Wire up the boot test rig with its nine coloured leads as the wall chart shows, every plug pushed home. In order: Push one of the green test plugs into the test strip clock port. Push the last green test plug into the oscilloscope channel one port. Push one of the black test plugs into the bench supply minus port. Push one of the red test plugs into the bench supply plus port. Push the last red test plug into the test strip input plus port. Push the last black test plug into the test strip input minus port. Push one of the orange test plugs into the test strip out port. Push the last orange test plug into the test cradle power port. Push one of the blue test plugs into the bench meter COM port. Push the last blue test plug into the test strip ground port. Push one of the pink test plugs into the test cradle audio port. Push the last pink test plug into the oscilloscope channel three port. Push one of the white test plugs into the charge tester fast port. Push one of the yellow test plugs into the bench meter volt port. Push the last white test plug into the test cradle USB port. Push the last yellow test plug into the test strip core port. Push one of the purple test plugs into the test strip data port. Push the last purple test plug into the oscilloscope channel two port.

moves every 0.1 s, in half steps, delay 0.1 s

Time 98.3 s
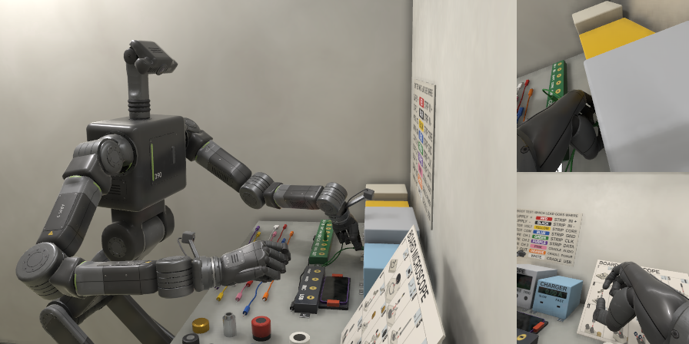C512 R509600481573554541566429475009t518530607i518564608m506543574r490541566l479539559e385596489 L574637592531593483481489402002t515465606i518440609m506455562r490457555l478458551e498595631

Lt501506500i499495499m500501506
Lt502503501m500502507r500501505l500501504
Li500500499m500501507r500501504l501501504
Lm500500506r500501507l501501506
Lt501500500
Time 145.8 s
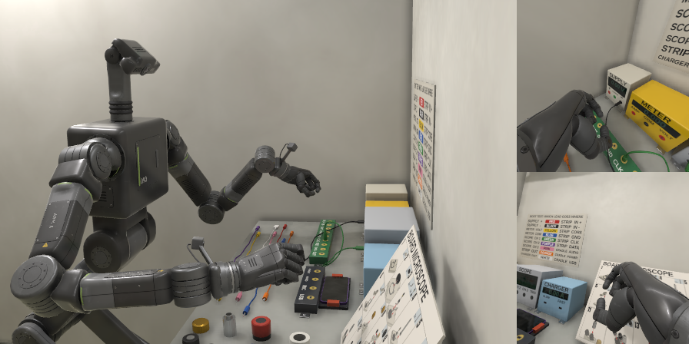C512 R516600478568554550569429484009t518530607i518564608m506543574r490541566l479539559e391596469 L546605641552579469443505418008t517469606i518436608m507456574r490460566l478461560e456618668

L437516435502538508500
L439516434502538508500
L439518434504538507500e480504511
L439516434504538507500e484502512
L439516434504538507500
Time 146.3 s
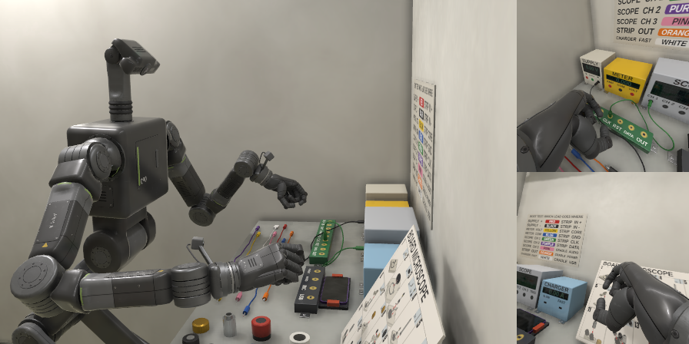C512 R515600478568554550569429484009t518530607i518564608m506543574r490541566l479539559e391596469 L528610622533584456418503443008t517469606i518436608m507456574r490460566l478461560e447621672

L439516434502538510500
L439516434502538510500
L439516432504538507500
L439516432504538507500
L439516434502538508500
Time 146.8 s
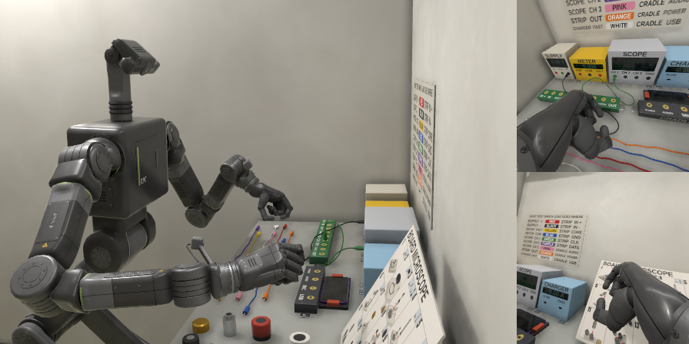C512 R515600478568554550569429484009t518530607i518564608m506543574r490541566l479539559e391596469 L510615603511587452403498475008t517469606i518436608m507456574r490460566l478461560e445622671

L439516434502538508500e506502490
L439518432504538507500
L440518432504538507500
L440524430502538510500
L447534434502536508500
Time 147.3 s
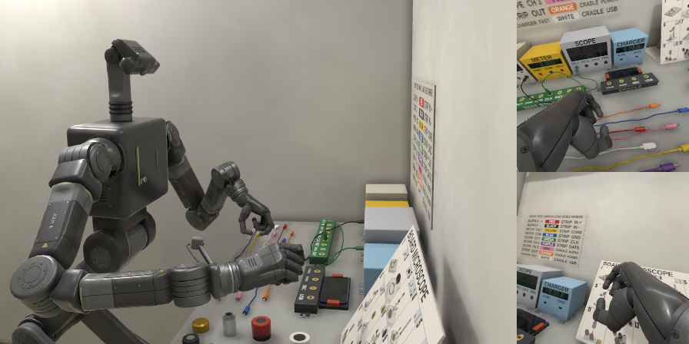C512 R515600478568554550569429484009t518530607i518564608m506543574r490541566l479539559e391596469 L493620585488589455401492510008t517469606i518436608m507456574r490460566l478461560e446623666

L463550447504530507500
L483560463503520505500
L497558480501510504500
L507546494
L506526501500500500500
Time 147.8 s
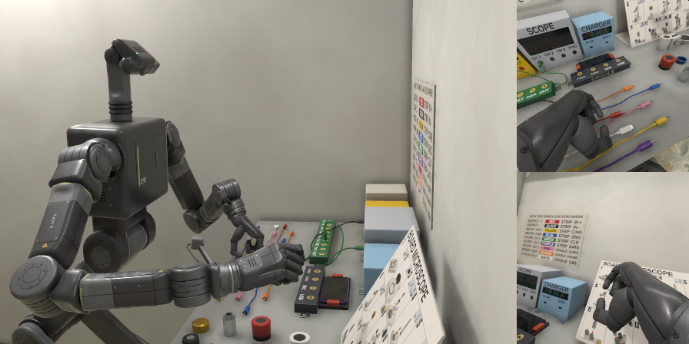C512 R515600478568554550569429484009t518530607i518564608m506543574r490541566l479539559e391596469 L486634574475589461405486529008t517469606i518436608m507456574r490460566l478461560e444625663

hold
hold
hold
L505506488500500502500
L508514475
L511520467500500502500
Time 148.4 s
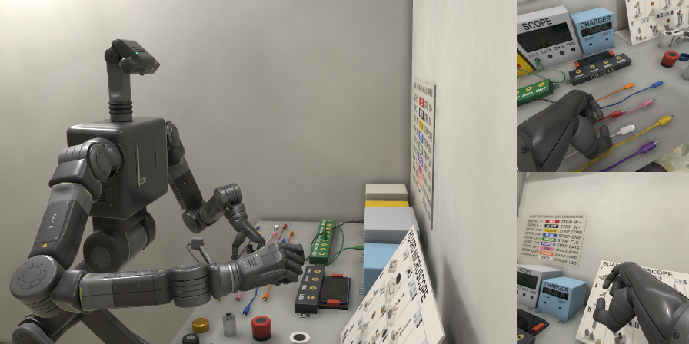C512 R515599478568554550569429484009t518530607i518564608m506543574r490541566l479539559e391596469 L487637573475589462405486529008t517469606i518436608m507456574r490460566l478461560e443625662

L509522467501500504500
L508526471
L506528480502500501500
L504526489
L501522498
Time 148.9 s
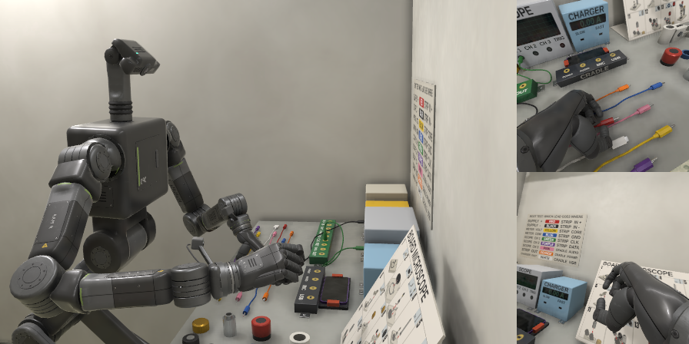C512 R515600478568554550569429484009t518530607i518564608m506543574r490541566l479539559e391596469 L489644565472589463406483529008t517469606i518436608m507456574r490460566l478461560e445626655

L506514501497500497500
L512506499497500495500
L516502498497500488500
L518502498496500484500
L512504499495500487500i499498501
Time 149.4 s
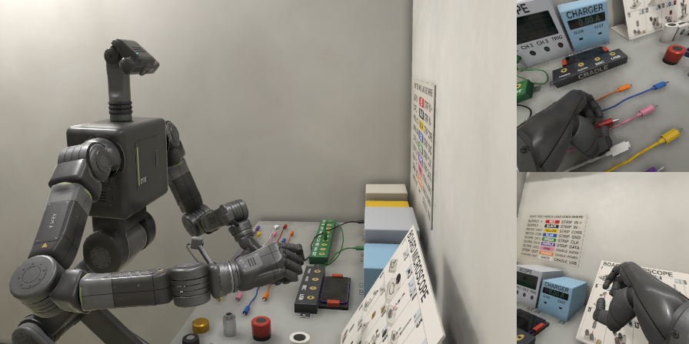C512 R515599478568554550569429484009t518530607i518564608m506543574r490541566l479539559e391596469 L491647563476589462405488530007t517469606i518438607m507456574r490460566l478461560e444626656

L506504501495500489500
Li499497501
hold
hold
hold
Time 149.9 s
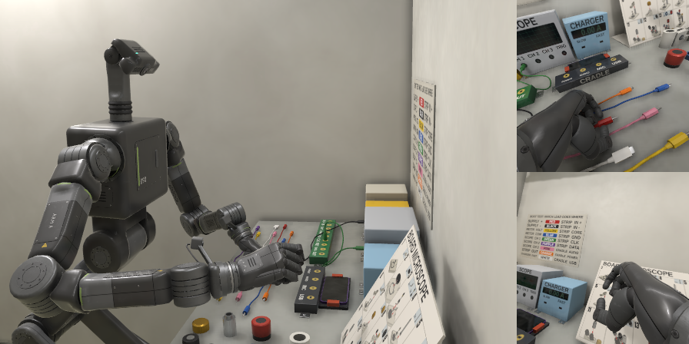C512 R515599478568554550569429484009t518530607i518564608m506543574r490541566l479539559e391596469 L493648563484590459405497530008t517469606i518437607m507456574r490460566l478461560e442627657

L502504501i499497501
L502506501
L500508502
L500510502t501497500i500500501
Lt500495500i500503501
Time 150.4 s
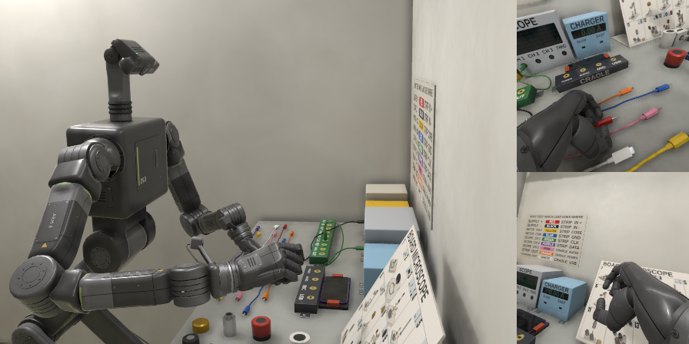C512 R515599478568554550569429484009t518530607i518564608m506543574r490541566l479539559e391596469 L493648563484590459405497530007t517469606i518437607m507456574r490460566l478461560e442627657

hold
Li500504501
L499512502500500502500i500504501
hold
Lt500500499i500502500
